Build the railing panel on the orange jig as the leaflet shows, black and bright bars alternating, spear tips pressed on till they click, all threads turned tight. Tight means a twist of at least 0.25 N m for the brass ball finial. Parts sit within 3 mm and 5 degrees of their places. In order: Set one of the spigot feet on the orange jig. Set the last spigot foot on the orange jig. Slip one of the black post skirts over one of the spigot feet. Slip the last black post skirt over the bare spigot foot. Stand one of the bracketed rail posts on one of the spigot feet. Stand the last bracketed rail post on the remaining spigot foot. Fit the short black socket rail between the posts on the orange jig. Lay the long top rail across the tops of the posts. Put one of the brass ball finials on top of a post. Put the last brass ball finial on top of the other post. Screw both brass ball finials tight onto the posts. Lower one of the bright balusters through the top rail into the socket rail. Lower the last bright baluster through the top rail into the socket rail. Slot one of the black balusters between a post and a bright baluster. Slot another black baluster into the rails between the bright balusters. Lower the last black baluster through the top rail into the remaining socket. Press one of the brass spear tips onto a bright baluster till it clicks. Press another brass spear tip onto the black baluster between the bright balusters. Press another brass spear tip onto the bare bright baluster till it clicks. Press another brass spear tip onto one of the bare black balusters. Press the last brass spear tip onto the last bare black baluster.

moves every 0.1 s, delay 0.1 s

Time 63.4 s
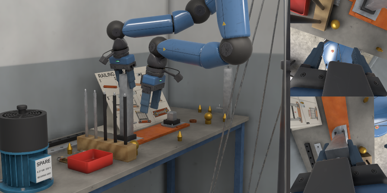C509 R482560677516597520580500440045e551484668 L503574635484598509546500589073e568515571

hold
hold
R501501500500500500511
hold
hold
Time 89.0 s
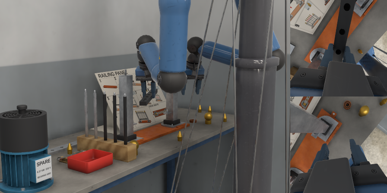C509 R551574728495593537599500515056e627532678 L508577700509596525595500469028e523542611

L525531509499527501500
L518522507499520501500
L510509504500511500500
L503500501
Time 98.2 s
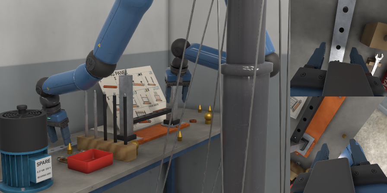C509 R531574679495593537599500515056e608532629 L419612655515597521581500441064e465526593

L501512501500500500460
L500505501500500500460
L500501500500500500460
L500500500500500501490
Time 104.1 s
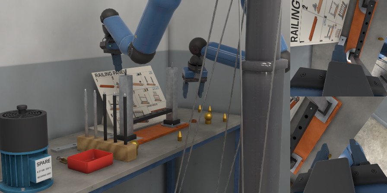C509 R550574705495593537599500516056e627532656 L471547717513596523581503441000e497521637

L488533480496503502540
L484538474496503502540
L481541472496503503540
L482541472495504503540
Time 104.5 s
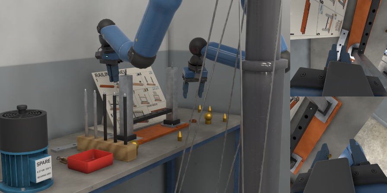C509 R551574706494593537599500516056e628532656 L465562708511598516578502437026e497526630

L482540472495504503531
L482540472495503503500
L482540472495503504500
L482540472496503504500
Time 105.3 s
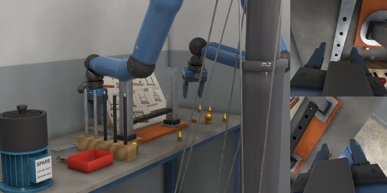C509 R551574705495593537599500516056e628532656 L449598683502600502571500430064e496531619

L494512491
hold
hold
hold
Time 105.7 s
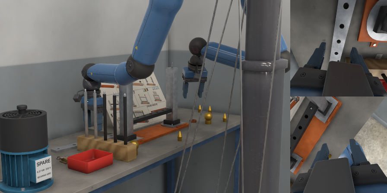C509 R551574705495593537599500516056e628532656 L447602680500600500570500429064e496531618

hold
L500500501
hold
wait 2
L500511499
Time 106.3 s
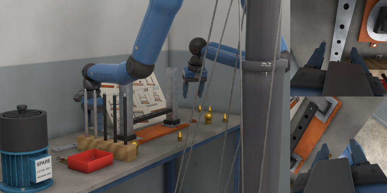C509 R551574706495593537599500516056e628532656 L447603680500600500570500429064e496531619

L500523499
L499525499
L499522500500500500460
L500518500500500500460
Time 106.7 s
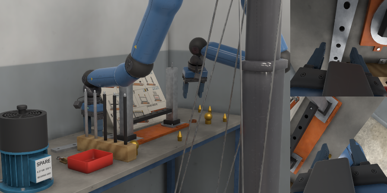C509 R551574705495593537599500516056e628532656 L447610680500600500570500429064e495530620

L501512500500500500460
L500505500500500500460
L500501500500500500460
hold
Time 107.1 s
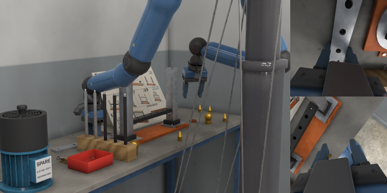C509 R551574705494593537599500516056e628532656 L447616680501600500570499429040e493528622

hold
hold
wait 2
L500488500
L500475501
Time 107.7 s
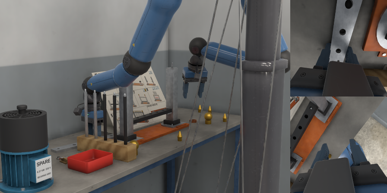C509 R551574705495593537599500516056e628532656 L447616680501600500570499429040e493528622

L497462506501500501500
L498454508501499501500
L497450514501498500500
L495450521500498500500
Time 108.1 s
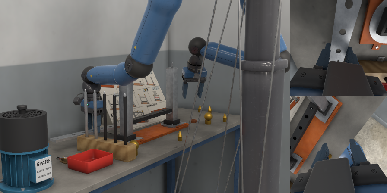C509 R550574706495593537599500516056e627532656 L446601682500600500571500429040e495530621

L493450525500497500500
L493450525500497500500
L494451524501497500500
L495450523501497501500
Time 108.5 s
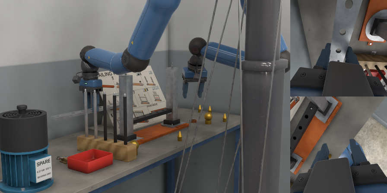C509 R550574706495593537599500516056e628532656 L444583691501600499574499432040e492525627

L495450522500498501500
L495450522500498500500
L495451523501497500500
L495451523501497500500
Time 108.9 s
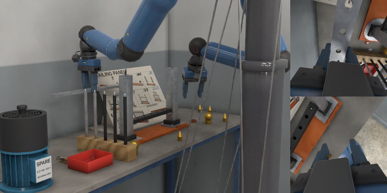C509 R550574706495593537599500516056e627532656 L442563701500600500576499436040e487516637

L495452522500497500500
L495453521500498500500
L497459518501498500500
L498468513
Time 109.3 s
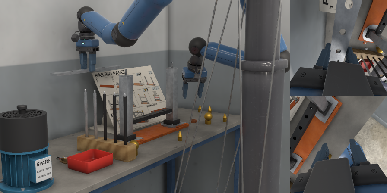C509 R550574706495593537599500516056e627532656 L439541712501600500580499439040e482500648

L499481506
hold
L501496499
hold
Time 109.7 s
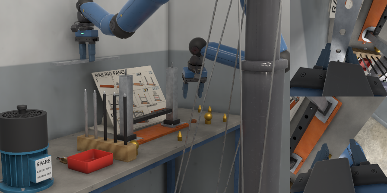C509 R550574706495593537599500516056e628532656 L438536715501600500580500440040e481497650

hold
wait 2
L502495499
L502495499500499500500
hold
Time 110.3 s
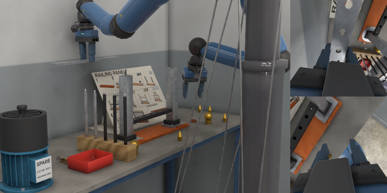C509 R550574706495593537599500516056e628532656 L439536715501600500580500440040e481498650

hold
hold
B496497500
B489493499
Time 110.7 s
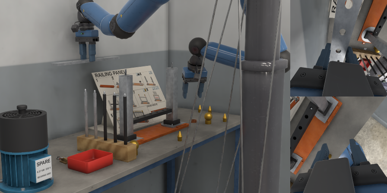C509 R551574706495593537599499516056e628532656 L439536715501600500581499441040e482497650

B481488499
B474484499
B468480499
B463477498
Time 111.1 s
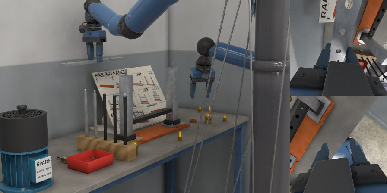C509 R564574705495593537599499515056e641532655 L452536714501600500580499440040e494497649

B459475498
B457474498
B456473499
B456473499
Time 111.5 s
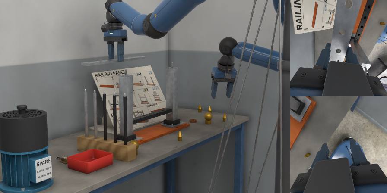C509 R587574703495593537599499515056e663532652 L475536713501600500580500440040e517498648

B457473498
B460475498
B464478498
B469481499
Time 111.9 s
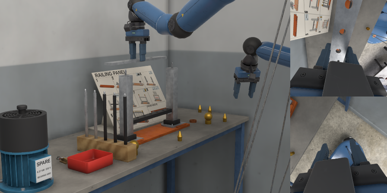C509 R609574701495593537599500514056e685532650 L498535712500600500580500440040e538498646

B476485499
B483489499
B490494499
hold
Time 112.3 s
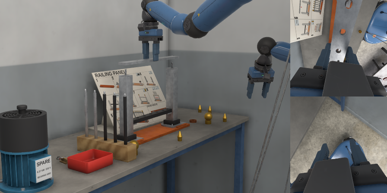C509 R619574700495593537599500514056e695532649 L508535711500600500579500439040e548498645

hold
L496502496500499500500 B500500500
L495507493
L498507494
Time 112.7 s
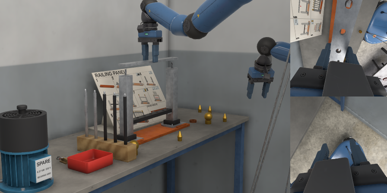C509 R618574700495593537599499514056e695532649 L505539710501600500580499440040e548499644

L502505498
L503507500
L502511500
L502517499
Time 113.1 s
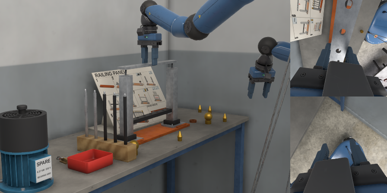C509 R619574699495593537599500514056e695532649 L505540709499600501580501440040e548499644

L502522499
L502523500
hold
hold
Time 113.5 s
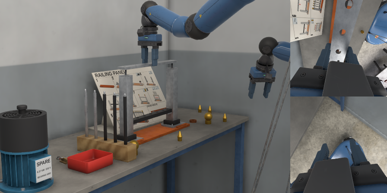C509 R619574699495593537599500514056e695532649 L505541709499600501580501440040e548499644

hold
L502511499
L502503499
L501495500
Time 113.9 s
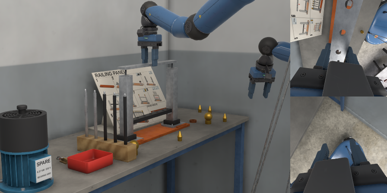C509 R619574700495593537599500514056e695532649 L505541709500600501580500440040e548500644

L502488500
L502487499
hold
hold
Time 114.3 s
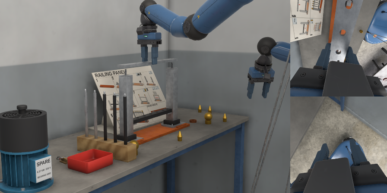C509 R619574700495593537599500514056e695532649 L506539710501600500580500440040e548499644

hold
hold
hold
hold
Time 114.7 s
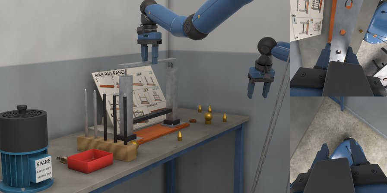C509 R619574700495593537599499514056e695532649 L505539709501600500580500440040e548499644

L501495499
hold
hold
L500496500
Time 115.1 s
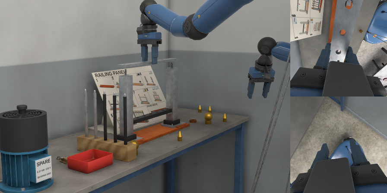C509 R619574700495593537599500514056e695532649 L505539709501600500580500440040e548499644

hold
L502496499
L504498499
L504501500500499500500
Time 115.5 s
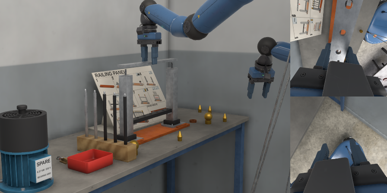C509 R619574700495593537599500514056e695532649 L506539709501600500580500440040e548499644

L503504500
L502506499
L501508499
L500508499
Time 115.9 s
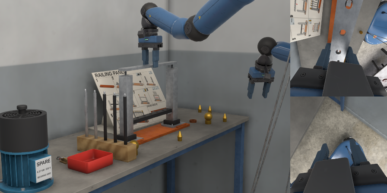C509 R619574700495593537599500514056e695532649 L506544710501600500581499441040e549500643

L500507500
L501504499500500501500
L501499499
hold
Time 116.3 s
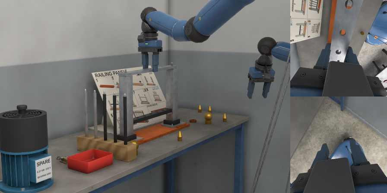C509 R619574700495593537599500514056e695532649 L506547710500600501581500441040e549501643

hold
L501501499500500500516
hold
hold
hold
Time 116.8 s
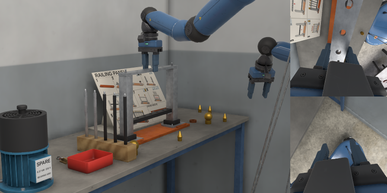C509 R619574700495593537599500514056e695532649 L506547710500600500581500441048e549501643

L500501500
hold
hold
hold
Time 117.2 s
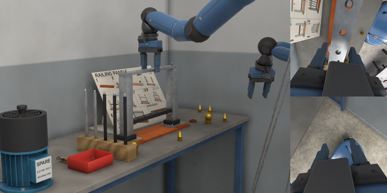C509 R619574700495593537599500514056e695532649 L506547710500600500581500441056e549501643

R492503510498496500508 L500489499
R484508521496492499500 L500477500
R477512529495489499500 L501472503499498500500
R473513534494487498500 L503472506499495501500
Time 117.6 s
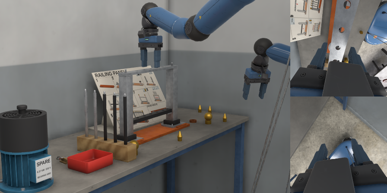C509 R614576706493594532598500522064e688535647 L506541710500600501581500441056e548500643

R472513536494486498500 L509476515498488501500
R472513536494485498500 L514481524497481501500
R473514536494486497500 L515486524497481502500
R474513536494486497500 L512490518497484501500
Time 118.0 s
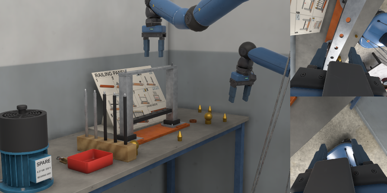C509 R600584724490598520589500545064e662542658 L512530718498600496593500462056e550489652

R473513536494486497500 L506495510498491500500
R473513535495486496500 L501498502
R473512535495486496500
R473512536495486496500
